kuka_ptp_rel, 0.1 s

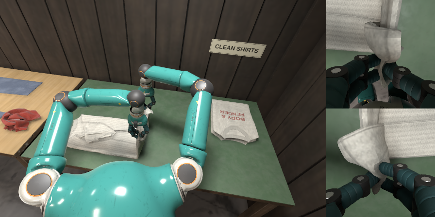R joints 145 55 -106 85 121 -82 -24, 552 -119 978, -1 0 -100, 24 97 0, 0, tips 0 -10 145, 12 5 146, -12 5 146. L joints 130 31 -66 106 -73 98 1, 352 -68 978, 0 1 -100, -24 -97 -1, 1, tips 0 13 145, 12 -5 147, -12 -6 147. Torso joints 375. Base. Camera -169 -90 1652, 71 -13 -69, -13 -99 5

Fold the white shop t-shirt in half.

R: PTP_REL {A1 -0.10, A2 0.08, A3 -0.01, A4 -0.09, A5 -0.01, A6 0.02, A7 -0.18}
L: PTP_REL {A1 0.02, A2 -0.17, A3 -0.08, A4 -0.29, A5 -0.04, A6 0.03, A7 -0.13}
L: GRIP(0.0)
SET_base({forward 2.9, left 13.2, turn_left 0.00})
